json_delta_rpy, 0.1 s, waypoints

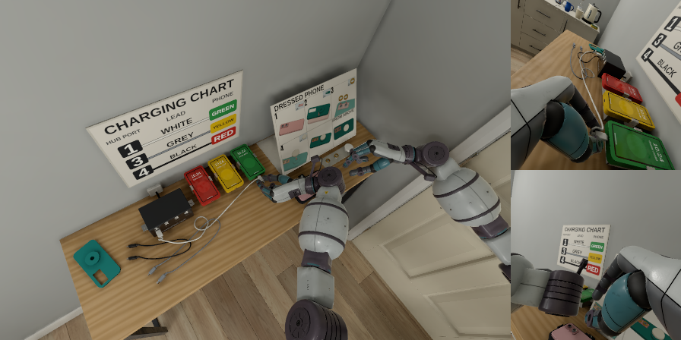R 628 -355 172, 25 66 -71, 74 34 58, 9, tips 22 37 154, 23 79 155, 8 54 92. L 800 -121 47, 84 12 -52, 21 -97 12, 0, tips 19 -45 152, 24 -72 155, 9 -56 79. Base. Camera 481 244 926, 36 -36 -86, -58 -81 9

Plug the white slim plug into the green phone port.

{"right": {"position": {"x": 0.9, "y": 0.2, "z": -1.0}, "rotation": {"roll": 0.0, "pitch": 0.1, "yaw": 0.0}, "thumb": {"thumb_x": 0.1, "thumb_y": 0.6, "thumb_z": -0.2}, "index": {"index_x": 0.1, "index_y": -0.7, "index_z": 0.1}, "middle": {"middle_x": -0.1, "middle_y": 0.1, "middle_z": 0.2}}, "left": {"position": {"x": 7.2, "y": -0.3, "z": -2.0}, "rotation": {"roll": -1.2, "pitch": -2.0, "yaw": -0.2}, "thumb": {"thumb_x": 4.1, "thumb_y": -14.1, "thumb_z": -4.3}, "index": {"index_x": 3.1, "index_y": 16.9, "index_z": -5.9}, "middle": {"middle_x": 0.0, "middle_y": -0.1, "middle_z": 0.0}}, "base": {"forward": -0.3, "left": -0.3, "turn_left": 0.0}}
